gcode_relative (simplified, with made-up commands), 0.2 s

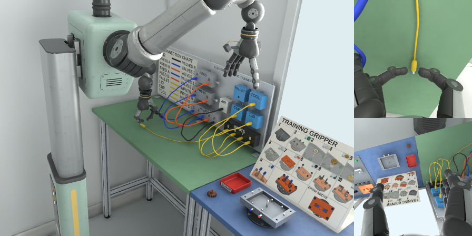R 479 -311 1337, 0 0 -100, 0 100 0, 126, tips 0 -75 145, 23 74 147, 0 74 147, -23 74 147. L 374 309 901, 5 8 -100, -98 -19 -6, 20, tips 0 20 129, 23 -103 129, 0 -18 130, -23 -101 131. Base. Camera -312 -1207 1707, 46 78 -42, 88 -48 6

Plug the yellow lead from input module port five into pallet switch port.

T2 G91 G1 X0.0 Y-1.2 Z0.6 A0.0 B0.0 C0.0 S19.9
